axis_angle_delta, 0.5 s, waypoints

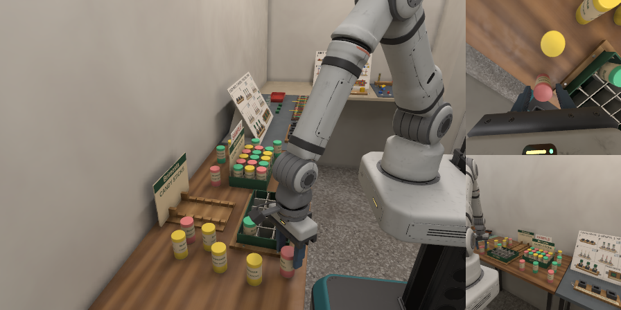R 408 311 61, 0 0 -100, 62 -78 0, 50. Base. Camera 441 801 569, 16 -88 -45, -99 -16 -4

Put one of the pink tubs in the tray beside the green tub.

position: 0.0 0.0 -0.3; gripper: 3.0
base: 0.0 0.0 0.0
